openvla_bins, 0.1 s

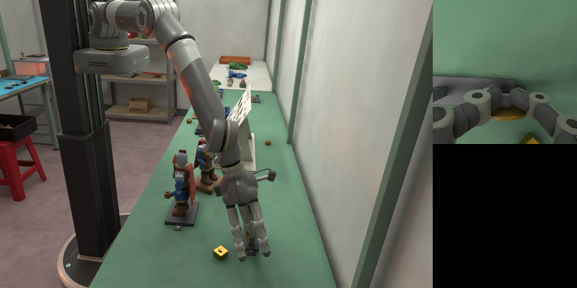R 101 230 861, 32 90 31, -9 35 -93, 6, tips 0 -15 175, 30 106 171, 0 15 178, -30 107 171. Camera 1425, 3 -91 -41

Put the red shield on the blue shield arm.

128 120 124 128 128 128 0 128 128 128 128 127 129 128 128 128 128 128 128
